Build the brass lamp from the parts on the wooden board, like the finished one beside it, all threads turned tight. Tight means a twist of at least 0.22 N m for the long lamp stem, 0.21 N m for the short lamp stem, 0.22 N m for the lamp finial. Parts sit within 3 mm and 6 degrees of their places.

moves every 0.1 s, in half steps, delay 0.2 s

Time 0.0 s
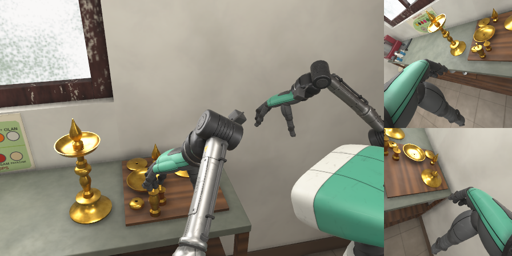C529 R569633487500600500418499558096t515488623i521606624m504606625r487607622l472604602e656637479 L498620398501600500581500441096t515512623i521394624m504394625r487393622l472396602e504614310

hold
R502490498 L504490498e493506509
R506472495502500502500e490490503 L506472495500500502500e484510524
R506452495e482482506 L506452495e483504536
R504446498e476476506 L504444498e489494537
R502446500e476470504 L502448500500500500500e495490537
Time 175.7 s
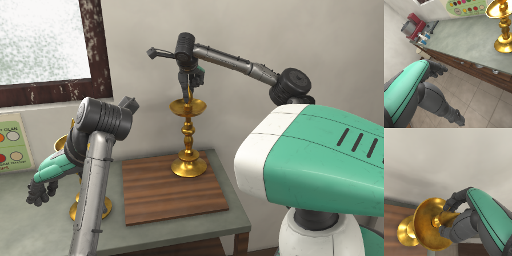C529 R500617515500600500509500600033t514523624i524571625m506571625r491540561l479540555e577599487 L451606375501600500593499464096t515512623i521394624m504394625r487393622l472396602e475612302

R500500502500384502500t500499500m500500499
R500500500500384502500i500501500m500501500r500500502l500500502
R502500500498384502500i501501500
R502500500498384502500t501501500m500500501r499500504l500499504
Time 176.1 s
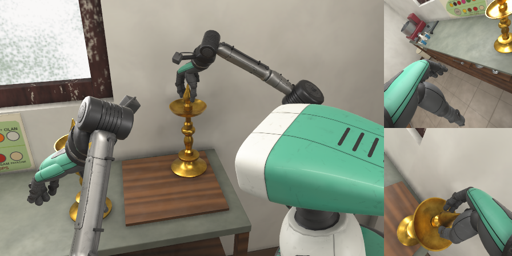C529 R500617515501600500435501576035t514521624i523571625m506571625r491540562l479540555e589610491 L451606376501600500593500464096t515512623i521394624m504394625r487393622l472396602e475612302

R500500500498384502500t501505500i500496500m500495500
R500498500498386502500
R500498498500416502500t501500500i500496500m500496500
R498498498500460502500t500503499i500499500m500499499
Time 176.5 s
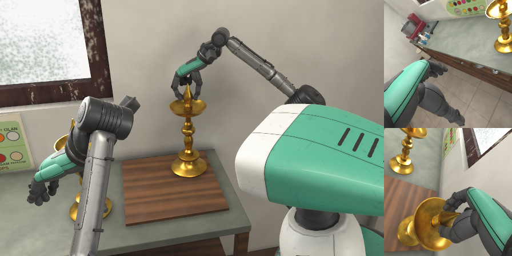C529 R500617515501600500400501494031t515523625i523570625m506569625r490540566l478539560e589614492 L451605375500600500593500464096t515512623i521394624m504394625r487393622l472396602e475612302

Rt500510498i500498500m500497499r500501498l501501498
Rt500517496i499496499m500495498r500500497
Rt500517496i499495499m500494498r500500497l501500497
R500500498500534498500i499494498m500492497r500500497l501500497
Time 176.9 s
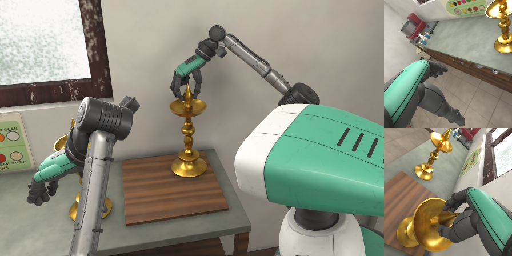C529 R500617515500600500403500477029t516524624i523568625m506568625r490540564l479539558e586613491 L451605375500600500593500464096t515512623i521394624m504394625r487393622l472396602e475612302

R502500498500578498500r500500497
R502500498500608500500m500492498r500500497l500500498
R500500500502614500500r500500497l500500498
R500500500502616500500e494488499
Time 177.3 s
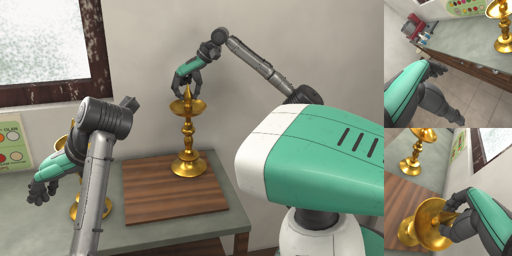C529 R500617514500600500402500521028t514525624i523567625m507568625r490540561l479539555e591615492 L451606375501600500593499464096t515512623i521394624m504394625r487393622l472396602e475612302

R498500500502618498500r500501497l500501498
R500500500500618498500e459460494
R500500500502616498500t502514497i500495499
R500498500502606498500t501506499i500498500m500496499r500500501
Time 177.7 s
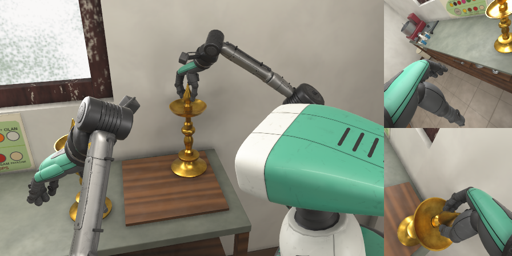C529 R500617515500600499449501586028t514525624i523567625m507569625r490541557l478540552e587611491 L451606375501600500593499464096t515512623i521394624m504394625r487393622l472396602e475612302

R500498500502590498500t500499500i499500500m500501500r500499501l500499501e440458483
R500500500500578498500t500499500i499501500e454442474
R502498500500530498500t500499500i500502500m500502500e492454481
R502498500500456500500t501498500i500502500m500502500
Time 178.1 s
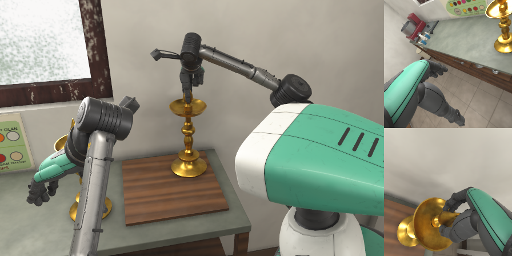C529 R500618515500600500513500599031t513523624i523569625m507570625r490540558l478540553e576602488 L451606375501600500593499464096t515512623i521394624m504394625r487393622l472396602e475612302

R502500498498402500500i500502500e562550523
R504500500500386500500i500501500
R502502502500384502500t500499500m500501500r500500501l501500501e552568519
R500500500500384502500r500500502
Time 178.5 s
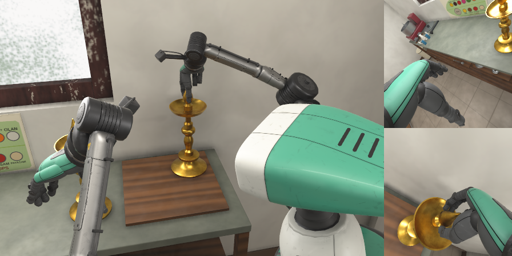C529 R500617515501600499463501593035t514522624i523571625m507572625r490540558l478539553e586607490 L452606375500600500593500464096t515512623i521394624m504394625r487393622l472396602e475613302

R502500500498384502500i500501500l500500502
R504498500498382502500t501500500m499499499r500501506l500500505
R504498500498382502500t501505500i500496500m499494499r500501506l500500505
R502498500498384502500i500496500m500495500
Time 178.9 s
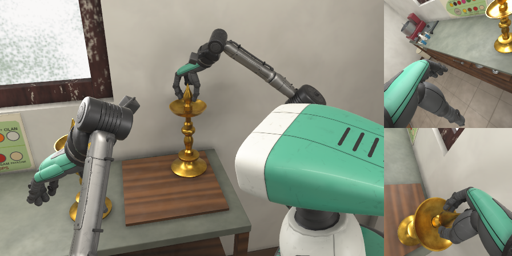C529 R500617514501600500407501536036t514521624i523572625m507573625r490540562l478539556e592615492 L451606375500600500593500464096t515512623i521394624m504394625r487393622l472396602e475612302

R500498500500440502500i500496500m500499500
R500500500500528500500i500499500m500499500
R500500498502594500500t500509498i500498500m500497499r500500498l501500498e534508497
R500500500502616500500t502514496i499496499m500494498r500500497
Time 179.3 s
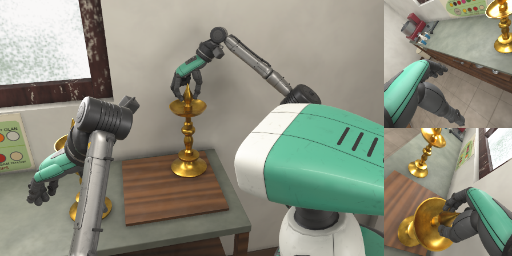C529 R500617515501600500400501492030t515524625i524569625m506570625r490541566l478539559e588614492 L451606376501600500593499464096t515512623i521394624m504394625r487393622l472396602e475612302

R498500500502616500500t503515496i499494498m500493497l501500497
R498500502500616500500t503513497r500500497
R498498502502616500500t502515497i499492499m500492498r500500497l500500498
R498498502502618498500t502514497i499493499e443456491
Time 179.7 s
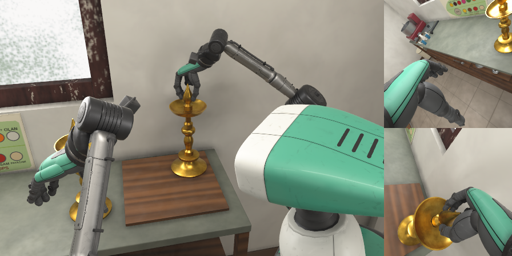C529 R500617514501600500424501565028t515526624i524569625m506569625r490540563l479539557e591615491 L451605375501600500593500464096t515512623i521394624m504394625r487393622l472396602e475613302

R500498500502608498500t501507498i499497499m500497499r499500500
R500498500502592498500t500500499i500501500m500501500r500500502l500500501e442456483
R500500500502580498500t500499500i500501500e450442474
R500496500502534500500t500499500i500502500m500502500e488450479
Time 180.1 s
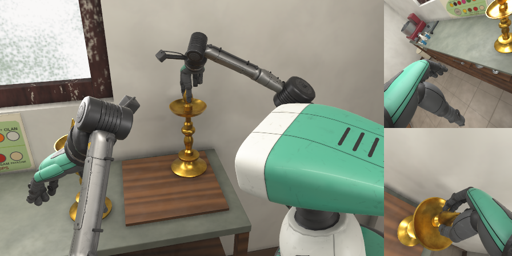C529 R500617515500600500491500600029t515525624i524569625m506569625r490540561l479539555e582607490 L451605375500600500593500464096t515512623i521394624m504394625r487393622l472396602e475612302

R502496500500462500500t501499500i500502500
R502502500498406500500e560550523
R502502502498386500500
R502500500500384500500e554570519
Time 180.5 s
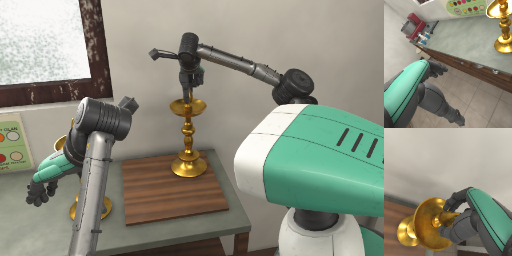C529 R500617515500600500495500600033t515523624i524571625m506572625r491540563l479539556e579600487 L451606375501600500593499464096t515512623i521394624m504394625r487393622l472396602e475612302

R502498498500384502500t500499500l501500501
R502500500498384502500r500500501
R502498500498384502500i500501500m500501500r500500502l500500502
R502498500498382502500t500504500i500495500m500495500r499500503l500500503
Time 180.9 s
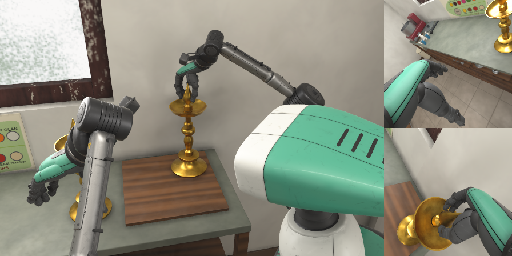C529 R500617514501600500424501565034t515522624i524571625m506572625r491540563l479539557e590613491 L451606375501600500593499464096t515512623i521394624m504394625r487393622l472396602e475613302

R502500500498382502500i500495500m500495500
R500500500498432502500
R500500498500520502500t500501500i499499500m500499500e514500499
R502500498502588500500t500508499i499497499m500497499r500500498l500500498
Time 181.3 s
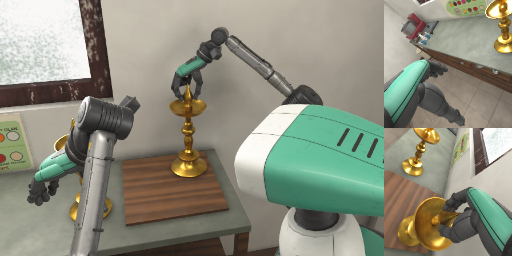C529 R500617515501600500401501488030t515524624i524568625m506569625r490540566l479539560e588614492 L451606376501600500593499464096t515512623i521394624m504394625r487393622l472396602e475612302

R502500500502614500500t502515497i499494499m500495498r500500497
R498500502500618500500t503515496i499493498m500493497l501500497
R498500502500618500500t503515496i499490498m500490497r500500497
R498500500502618500500r500500497l501501498e459466496
